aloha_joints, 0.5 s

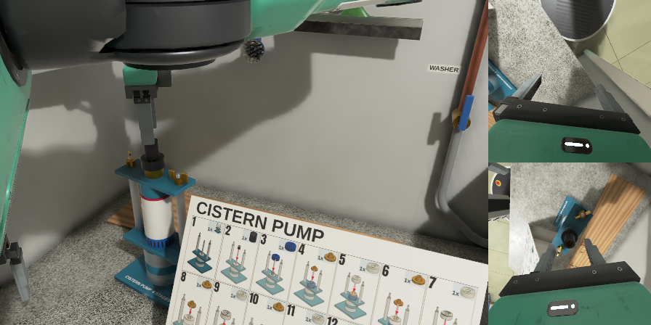R joints 88 63 -99 124 83 -82 165, 464 -283 1126, 0 0 -100, 97 -23 0, 60. L joints 13 10 -55 116 18 -115 61, 347 3 942, 0 0 -100, 0 100 0, 110. Torso joints 838. Base. Camera -203 -198 1402, 83 -32 -46, -36 -93 0
[0.232, 0.172, -0.952, 2.021, 0.317, -1.999, 1.068, 1.00, 1.540, 1.092, -1.719, 2.167, 1.457, -1.433, 2.887, 0.54, 0.838, 0.000, 0.000, 0.000]

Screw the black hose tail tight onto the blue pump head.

[0.234, 0.170, -0.951, 2.025, 0.318, -2.006, 1.069, 1.00, 1.632, 1.101, -1.673, 2.182, 1.566, -1.516, 2.882, 0.54, 0.836, 0.000, 0.000, 0.000]
